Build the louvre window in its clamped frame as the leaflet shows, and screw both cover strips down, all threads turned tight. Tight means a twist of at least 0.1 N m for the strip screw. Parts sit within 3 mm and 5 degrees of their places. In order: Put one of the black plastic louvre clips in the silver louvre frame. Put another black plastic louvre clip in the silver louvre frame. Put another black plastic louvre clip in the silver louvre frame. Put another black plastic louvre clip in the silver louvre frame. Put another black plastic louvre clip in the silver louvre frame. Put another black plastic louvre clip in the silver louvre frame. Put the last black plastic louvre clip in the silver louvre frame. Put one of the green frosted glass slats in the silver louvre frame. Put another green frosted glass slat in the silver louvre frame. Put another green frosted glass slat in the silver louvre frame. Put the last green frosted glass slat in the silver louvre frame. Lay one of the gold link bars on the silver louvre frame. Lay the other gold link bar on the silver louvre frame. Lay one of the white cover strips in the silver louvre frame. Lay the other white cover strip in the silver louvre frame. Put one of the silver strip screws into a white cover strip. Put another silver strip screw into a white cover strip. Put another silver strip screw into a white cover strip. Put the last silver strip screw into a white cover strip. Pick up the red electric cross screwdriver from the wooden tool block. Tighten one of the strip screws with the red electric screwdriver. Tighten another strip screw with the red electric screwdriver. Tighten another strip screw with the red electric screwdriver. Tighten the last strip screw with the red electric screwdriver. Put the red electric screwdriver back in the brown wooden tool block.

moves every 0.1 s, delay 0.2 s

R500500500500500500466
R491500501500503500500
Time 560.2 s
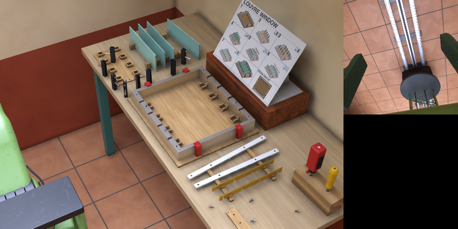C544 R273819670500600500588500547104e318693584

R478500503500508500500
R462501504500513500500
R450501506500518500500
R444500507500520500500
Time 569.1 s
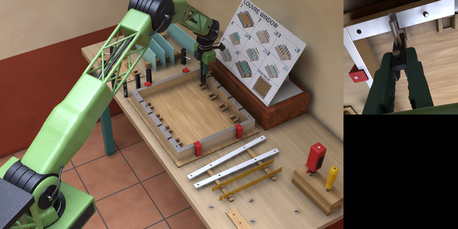C544 R530861686500600500548500412015e477729610

R499507500
R499514500500499499500
R500515500
R501511500
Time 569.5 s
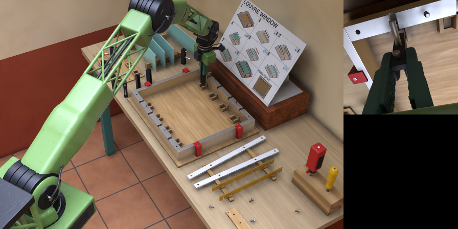C544 R530864686500600500548500412015e477731611

R501509500
R500508500
R500504500
R500501500
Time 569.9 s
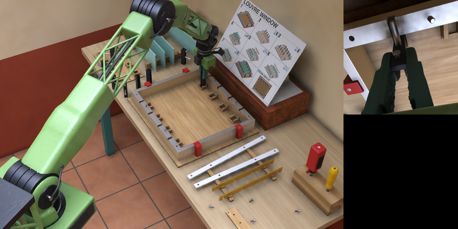C544 R530868686500600500548500413015e477734612

hold
hold
R500501500500500500515
hold
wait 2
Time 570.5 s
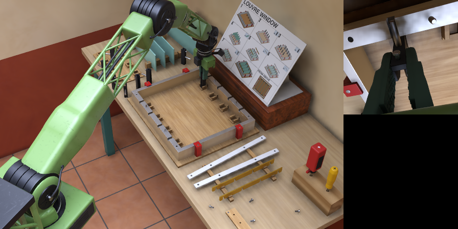C544 R530869686501600500548500413019e477734612

R500491500
R500475500
R496465509500506500510
R489466526500517500500
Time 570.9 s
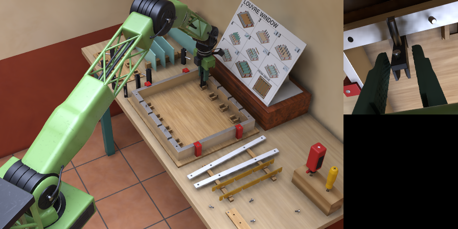C544 R530866686500600500548500413030e477731611

R482479541500526501500
R479491548500532500500
R478498551500535500500
R477501553500536500500
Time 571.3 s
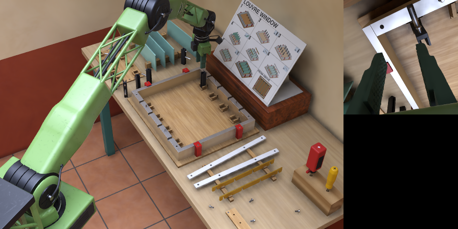C544 R524854699500600500521500402040e470734616

R477501552500535500500
R478503550500533500500
R480504548501532500500
R485511537501525500500
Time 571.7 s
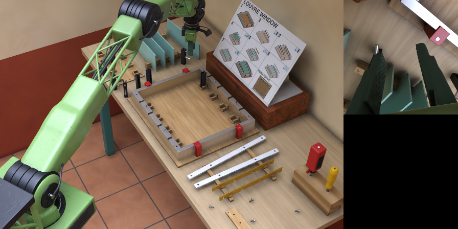C544 R515853722500600499468499405040e463753628

R491521522501515500500
R496519510501506500500
hold
R500500500500500500500
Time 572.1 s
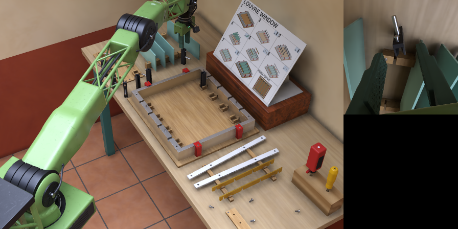C544 R509860735500600500440499420040e460771634

hold
hold
R500511500500500500494
R500523500500501499500
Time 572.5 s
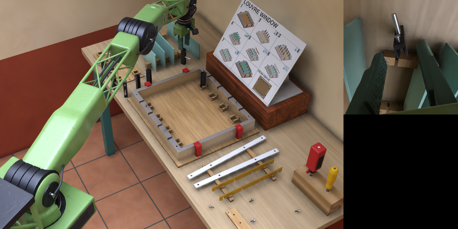C544 R509860736500600500440499420040e460771634

R500529500
R500522500501500500466
R500513500
hold
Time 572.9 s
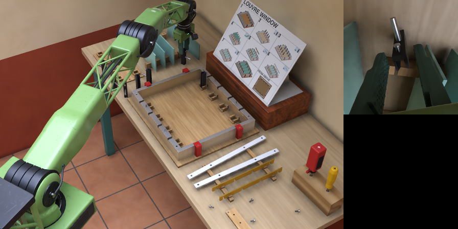C544 R509869736500600500439500421032e460777635

hold
R500499500
R500490500
R500481500
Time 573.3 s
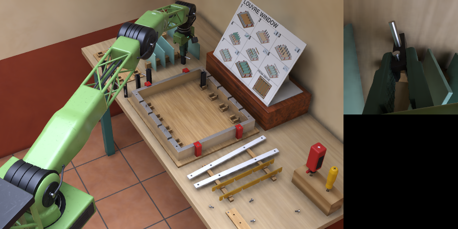C544 R509872736500600500439500421015e460777635

R500485500
R500495500
hold
hold
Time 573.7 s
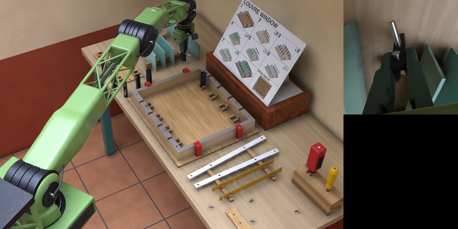C544 R509866736500600500439500421015e460774635

hold
hold
R500483500
R501465499
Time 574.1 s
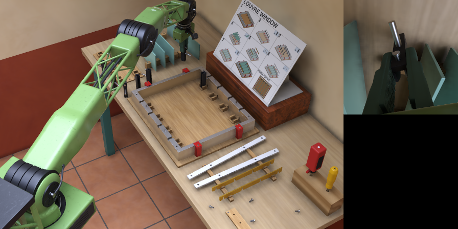C544 R509866736500600500439500421015e460774635

R503449493500497500500
R507449486500493500500
R513462472500487500500
R518481460499481500500
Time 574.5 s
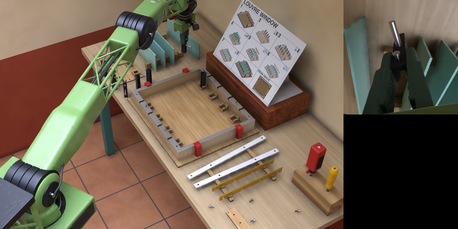C544 R510847733500600501443501418015e460758631

R524493450499476500500
R526497444500472500500
R528498439500470501500
R529499438499470501500
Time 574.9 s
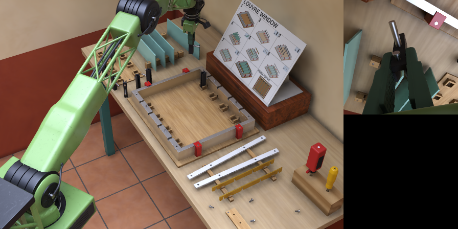C544 R518842715501600500470501405015e464740623

R530500437499470500500
R529499437499470500500
R527503442499472500500
R522513453500476500500
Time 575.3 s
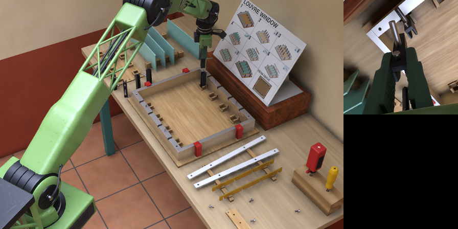C544 R532842684500600500521501402015e475718604

R516522467500483500500
R509530481499490500500
R504533491
R501531497500499499500
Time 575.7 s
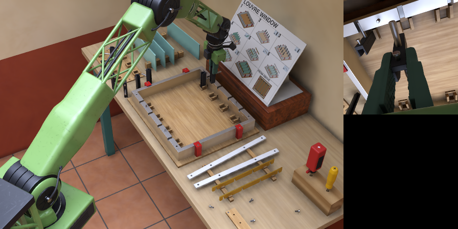C544 R540851669499600500547501412015e482717598

R501522500
R500511500500500500500
hold
R500499500
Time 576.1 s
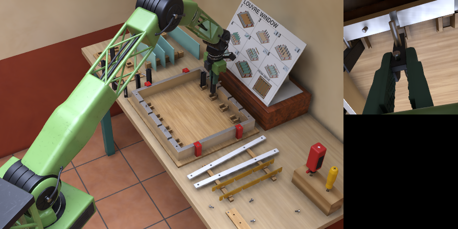C544 R540861668500600500548500412015e484722600

hold
R500503500
R500510500
R501514501
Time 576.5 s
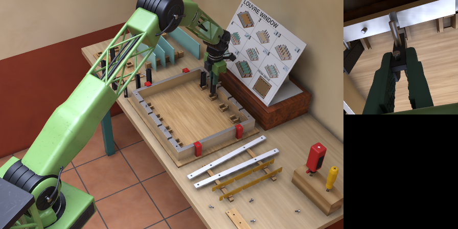C544 R540861668500600500548500412015e484723600

R501513501
R501510500
R500509500
R500507500
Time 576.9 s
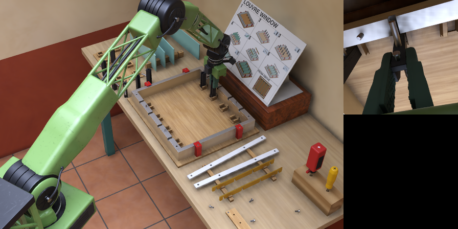C544 R540867668500600500548500412015e485726601

R500503500
hold
R500500500
hold
R500500500500500500515
hold
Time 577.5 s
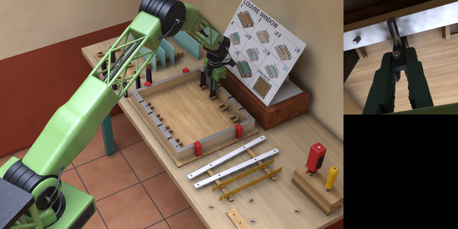C544 R540869668500600500548500412015e486728602

hold
hold
R500493500
R500479500
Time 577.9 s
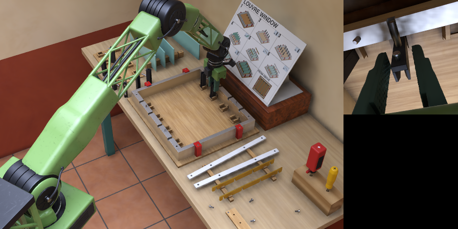C544 R540869668500600500548500412030e486728602

R492470503500494500510
R477474508500482500500
R464484514500472500500
R456493517500466500500
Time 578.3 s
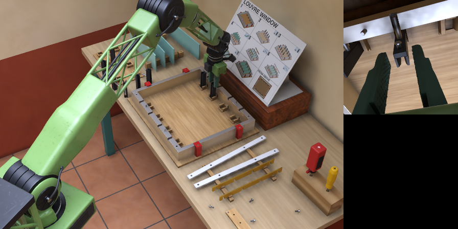C544 R538860669500600500554500416037e481720601

R454498518500464500500
R453500518500463500500
R454500518500463500500
R454501518499463500500
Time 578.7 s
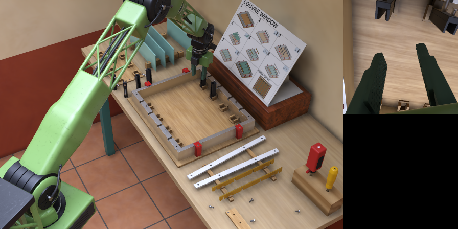C544 R519857676500600501589500454040e469715606

R454500518499463500500
R453500518500463500500
R453499518500463501500
R454500518500463501500
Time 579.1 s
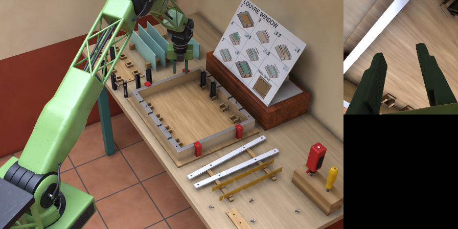C544 R498857684500600500600500509040e456713612

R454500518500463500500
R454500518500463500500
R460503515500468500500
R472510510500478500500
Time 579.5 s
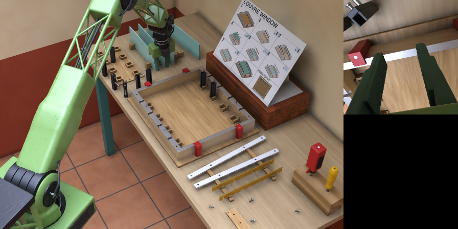C544 R478857693500600500579500562040e443712618

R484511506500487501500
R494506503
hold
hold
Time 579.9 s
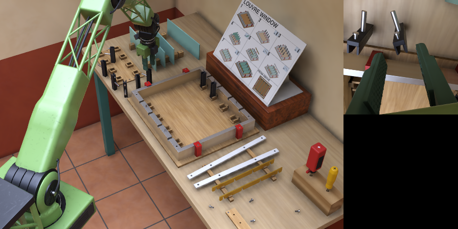C544 R467860697500600500557500582040e439714621

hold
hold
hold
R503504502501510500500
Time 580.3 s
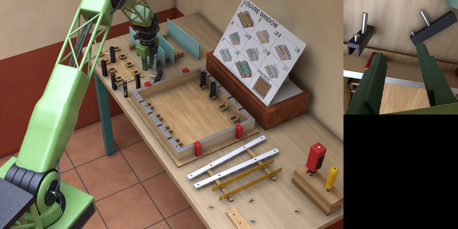C544 R467860697500600500557500582040e439714621

R506508505503522500500
R508511507504531500500
R510512507505536500500
R511513508505538501500
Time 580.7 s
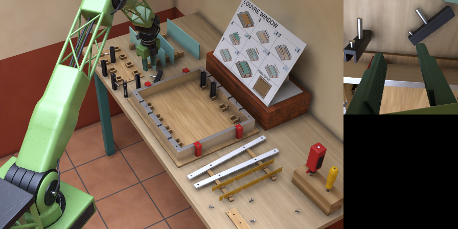C544 R469862698500600503574498567040e440716622

R511513508505539502500
R511513508506539502500
R510513508506537502500
R508514506505530502500
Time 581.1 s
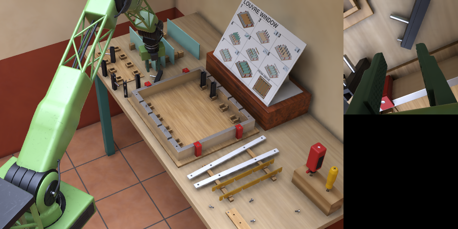C544 R473868702502600510599497515040e443720623

R506514505504521502500
R503508503502511501500
R501503501
hold
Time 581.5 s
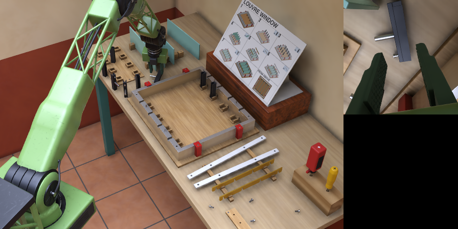C544 R477874704504599515597500475040e445724624

hold
R500509499500500500494
R500517499
R500520500
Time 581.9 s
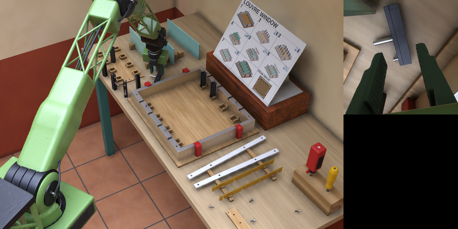C544 R477874704504599515597500474040e445725625

R500516500
R500513500
R500513500
R500508500
